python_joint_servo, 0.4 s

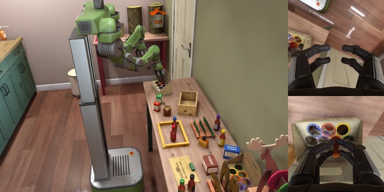R joints -57 41 6 48 138 104 104, 448 287 934, 22 4 -97, -17 98 0, 0, tips 19 -8 145, 18 7 144, -18 16 146, -18 -17 146. L joints 52 -30 89 53 121 146 4, 312 496 1031, 0 0 -100, -43 90 0, 26, tips 19 21 131, 18 -21 130, -18 -22 130, -18 22 131. Torso joints 820. Base. Camera 141 -1536 1879, 7 85 -52, 99 -11 -4
right.servo_j([-0.988, 0.717, 0.097, 0.844, 2.415, 1.808, 1.818])
right.gripper.move(0.000)
right.move_thumb(0.019, -0.008, 0.145)
right.move_index(0.018, 0.007, 0.144)
right.move_middle(-0.018, 0.016, 0.146)
right.move_ring(-0.018, -0.017, 0.146)
left.servo_j([0.911, -0.523, 1.545, 0.934, 2.113, 2.554, 0.073])
left.gripper.move(0.026)
left.move_thumb(0.019, 0.021, 0.131)
left.move_index(0.018, -0.021, 0.130)
left.move_middle(-0.018, -0.022, 0.130)
left.move_ring(-0.018, 0.022, 0.131)
torso.move(0.820)
base.move(0.000, 0.000, 0.000)

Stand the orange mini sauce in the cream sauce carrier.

right.servo_j([-0.988, 0.717, 0.098, 0.845, 2.414, 1.809, 1.817])
right.move_thumb(0.019, -0.004, 0.143)
right.move_index(0.018, 0.001, 0.142)
right.move_middle(-0.018, 0.003, 0.141)
right.move_ring(-0.018, -0.004, 0.141)
left.gripper.move(0.027)
left.move_thumb(0.019, 0.022, 0.131)
left.move_ring(-0.018, 0.022, 0.130)
